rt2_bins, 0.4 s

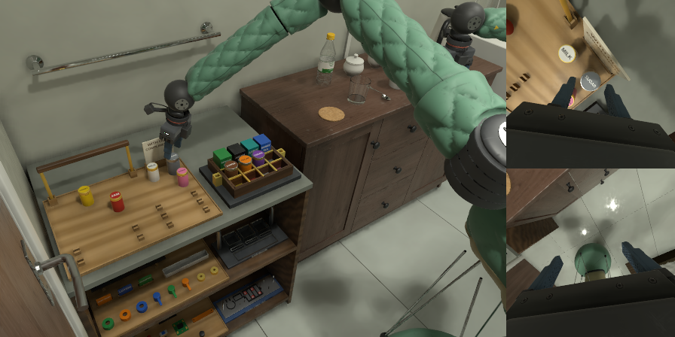R 631 -115 1018, 0 0 -100, 0 -100 0, 110. L 709 753 844, 13 18 -97, 81 -58 0, 54. Base. Camera -303 789 1609, 73 -22 -65, -26 -96 3

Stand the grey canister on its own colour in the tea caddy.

0 128 128 128 128 128 128 0 128 127 124 128 128 128 129 128 128 128
